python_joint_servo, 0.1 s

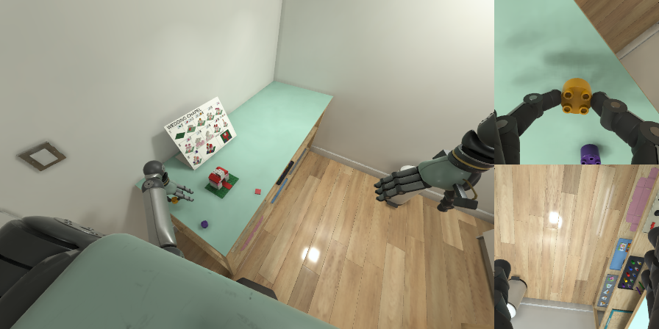R joints -39 134 40 112 -70 27 55, 491 -317 399, 0 0 -100, 0 100 0, 126, tips 0 -75 145, 23 74 147, 0 74 147, -23 74 147. L joints 6 3 46 94 -14 -101 -91, 392 518 53, 0 0 -100, -51 86 0, 25, tips 0 22 144, 23 -90 140, 0 -21 146, -23 -87 141. Torso joints 856. Base. Head 20 49. Camera 128 27 799, 62 22 -76, 34 -94 0
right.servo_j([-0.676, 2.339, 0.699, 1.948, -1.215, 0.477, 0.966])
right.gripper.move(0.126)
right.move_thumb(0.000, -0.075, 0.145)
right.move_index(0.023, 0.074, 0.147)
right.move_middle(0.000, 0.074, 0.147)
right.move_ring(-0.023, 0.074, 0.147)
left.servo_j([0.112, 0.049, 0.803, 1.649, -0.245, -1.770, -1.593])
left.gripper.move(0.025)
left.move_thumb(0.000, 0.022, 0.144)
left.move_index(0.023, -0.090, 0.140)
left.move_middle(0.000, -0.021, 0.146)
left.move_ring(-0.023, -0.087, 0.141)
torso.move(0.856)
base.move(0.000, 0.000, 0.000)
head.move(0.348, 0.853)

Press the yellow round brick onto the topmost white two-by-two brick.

left.servo_j([0.115, 0.048, 0.806, 1.656, -0.246, -1.782, -1.596])
left.gripper.move(0.010)
left.move_thumb(0.000, -0.001, 0.134)
left.move_middle(0.000, 0.015, 0.128)
left.move_ring(-0.023, -0.082, 0.143)
